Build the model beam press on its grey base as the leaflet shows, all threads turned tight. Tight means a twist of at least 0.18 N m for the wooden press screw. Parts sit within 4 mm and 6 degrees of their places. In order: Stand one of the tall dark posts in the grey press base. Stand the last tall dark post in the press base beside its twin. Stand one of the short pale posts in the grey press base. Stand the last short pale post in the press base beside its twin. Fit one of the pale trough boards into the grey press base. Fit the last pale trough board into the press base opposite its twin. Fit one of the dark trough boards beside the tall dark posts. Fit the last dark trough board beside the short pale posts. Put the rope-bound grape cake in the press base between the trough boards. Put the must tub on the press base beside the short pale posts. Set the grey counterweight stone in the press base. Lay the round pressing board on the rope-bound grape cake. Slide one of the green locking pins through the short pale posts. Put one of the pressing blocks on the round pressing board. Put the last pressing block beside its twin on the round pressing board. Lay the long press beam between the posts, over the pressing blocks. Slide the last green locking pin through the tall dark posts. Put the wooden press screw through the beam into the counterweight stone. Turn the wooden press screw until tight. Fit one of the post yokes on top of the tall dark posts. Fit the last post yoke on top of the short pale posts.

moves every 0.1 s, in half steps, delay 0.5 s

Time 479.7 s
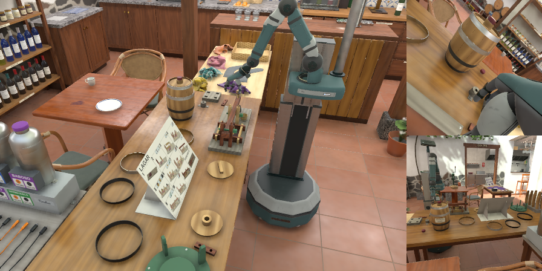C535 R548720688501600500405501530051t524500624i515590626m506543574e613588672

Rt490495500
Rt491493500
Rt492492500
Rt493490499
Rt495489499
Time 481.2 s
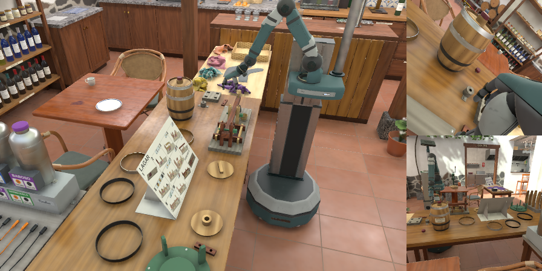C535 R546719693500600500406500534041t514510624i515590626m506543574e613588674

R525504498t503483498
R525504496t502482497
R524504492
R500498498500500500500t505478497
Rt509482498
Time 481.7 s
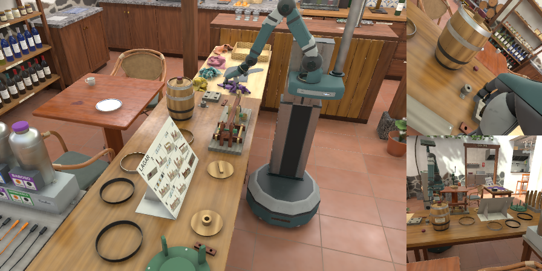C535 R548719695499600500406499535040t513512624i515590626m506543574e614588674

Rt508490499
Rt508492499
Rt508492499
Rt509492499
R501496506t511506503i500493500
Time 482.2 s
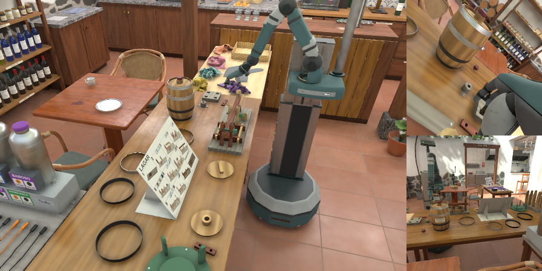C535 R549719695500600500406500534053t507499621i515590626m506543574e614588674

R497482516498506500500t510514504i500490500
R503474515t509515503i500490499
R530480489500502500500t506513502i500496500
R553494463500496500500t502501501i500498500
R552506459500494500500t501503500i500494500m500500499
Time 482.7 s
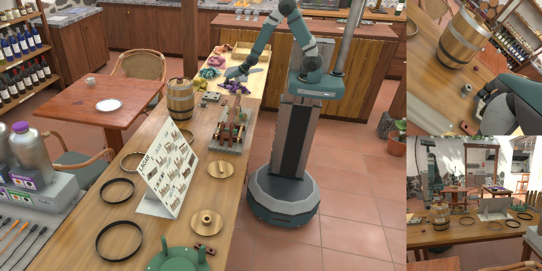C535 R548719695500600501406500534054t506497621i515588626m506543574e614588674

R538516468i500498500m500500501
R521524484t500503500m500500501
R510526492t500501500i500500499
Rt500503500i500501500
R500504498
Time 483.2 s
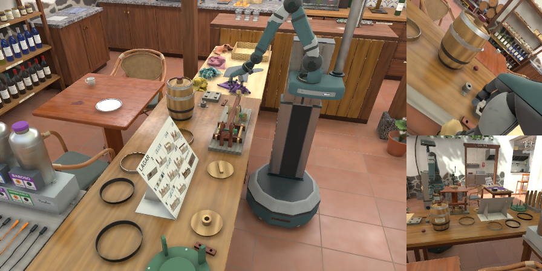C535 R557715690499600500406499533034t515511625i515577625m506543574e621583671

R500500500500500500500
hold
Rt500505500i500495500
hold
Rt500505500i500495500
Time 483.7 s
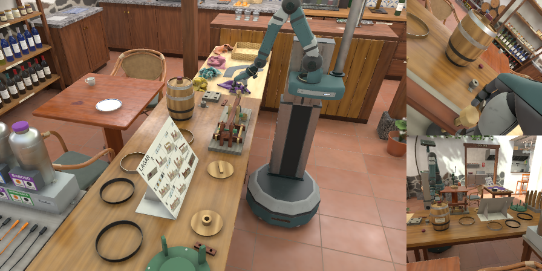C535 R560720687500600500406500533030t515516624i515577625m506543575e618585672

Rt500504500i500495500
Rt500504500i500495500
Rt500504500i500495500
Rt500504500i500495500
Rt500505500i499500500
Rt499502499i500496499m500500499
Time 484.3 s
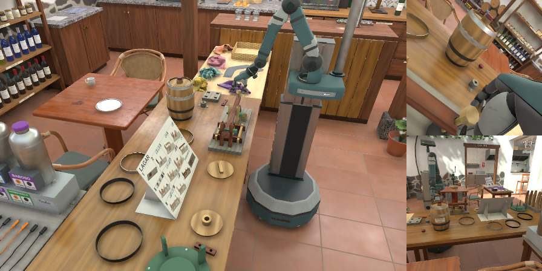C535 R560720687500600500406500533022t516521624i515572625m506543575e618585672

Rt500506498i501492498m500500498
Rt500509498i501488497m500500497
Rm500500497
Rt500510498i501489497m500500497
Rm500500497
Rm500500497
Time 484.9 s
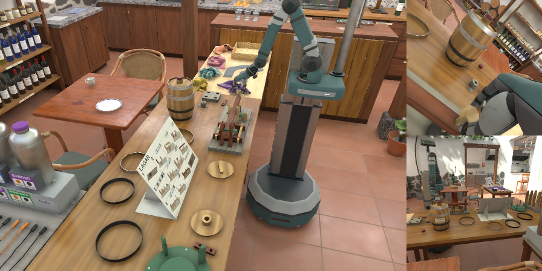C535 R560720687500600500406500533016t515525624i515569626m506543574e618585672

Rm500500497
hold
Rm500500497
hold
Rm500500497
